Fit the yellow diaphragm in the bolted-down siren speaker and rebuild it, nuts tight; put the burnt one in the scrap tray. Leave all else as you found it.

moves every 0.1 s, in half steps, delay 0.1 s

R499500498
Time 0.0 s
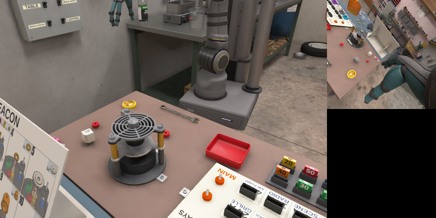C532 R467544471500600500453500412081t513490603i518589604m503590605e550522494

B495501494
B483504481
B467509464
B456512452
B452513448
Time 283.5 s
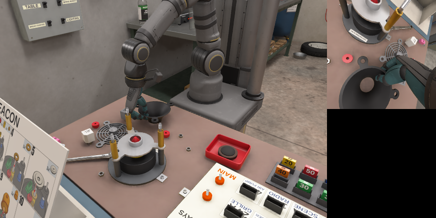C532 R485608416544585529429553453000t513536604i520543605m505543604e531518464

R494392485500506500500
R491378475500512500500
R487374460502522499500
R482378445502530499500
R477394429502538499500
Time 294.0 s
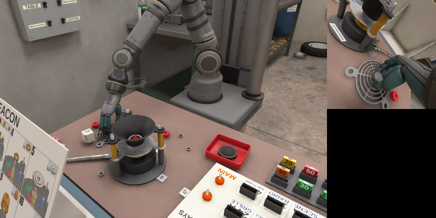C532 R460614405500600500455500411027t512520605i520558606m505560605e519521469

Rt500505500i500494500m500495500
Rt500499500i500500499m500495500
Rt501502499i500497499m501500500
Rt501509498i499494499m500498499
Rt502516496i499492498m500496498
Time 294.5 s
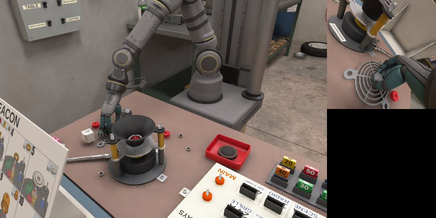C532 R460614405500600500455500411023t512520605i520555605m505556605e519521469

Rt501514497i499493498
Ri499492498m500495498
Rt502513497
Rm500494498
Rt502514496
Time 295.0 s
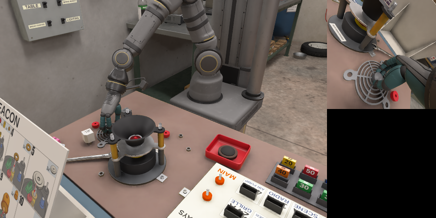C532 R460614405500600500455500411020t512522605i521554606m505556605e519521469

hold
Rt502515496i498492497
R498496501i498491497
R498482501
R497464499t502515496
R499450498t502516495
R499442498
R500436500t503516495m499493497
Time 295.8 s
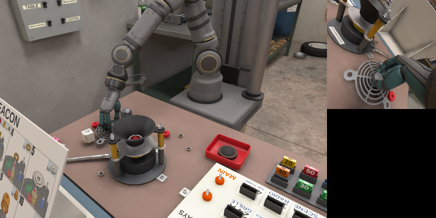C532 R460610405500600500455500411020t512522605i521554606m506556605e521520469

R502428499i498490497
R502410495t503517495
R506392489
R515378476500504500500
R526374460500506500500
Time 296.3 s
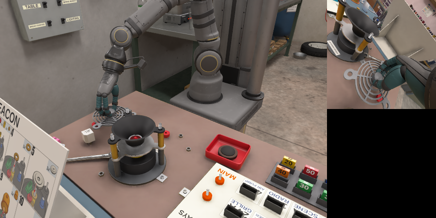C532 R460594404500600500455500411020t513522604i520554606m505555605e530517468

R540386438500510500500
R555408417500514500500
R566438396500518500500
R574464386499520498500
R574486382499520498500
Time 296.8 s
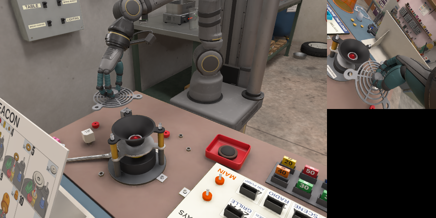C532 R469574392500600500449500414020t513522604i520554606m505555605e538516467

R571500388497518499500
R553514413498514501500
R536524443
R517522470
R508516488e486504498
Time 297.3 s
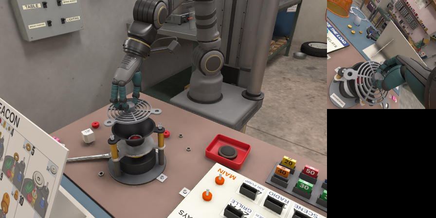C532 R481574373500600500440500420020t513522604i520554606m505555605e533517463

R502508495
hold
hold
hold
R498500501
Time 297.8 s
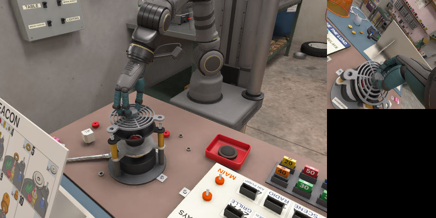C532 R482576371500600500439500421020t513522604i520554606m505555605e531518463

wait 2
R498506501498506496500
R500512500496510495500
R500516500496510495500t501517495
R500518500
R499520498499504498500
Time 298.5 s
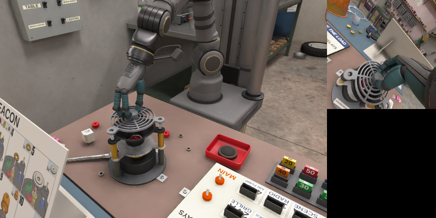C532 R482577371502600499436500423020t512522604i520554606m505555605e531518463

R498520501
R498514501
hold
hold
hold
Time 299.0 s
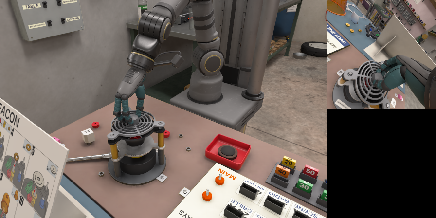C532 R482581371502600498435500424020t512523604i520554606m505556605e530518463

R500506500
R500510500
R500514500
R498514501
hold
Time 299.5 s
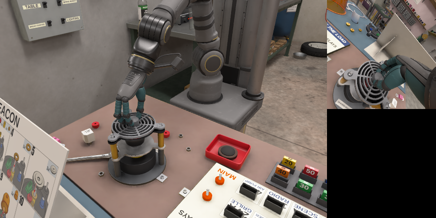C532 R483582371502600498435500424020t512523604i520554606m505556605e530518462

hold
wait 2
Rt501512497i499493498m500496499
Rt500504500i500498500m500499500
Rt500499500i500501500m500501500
Rt500499500i500501500m500501500
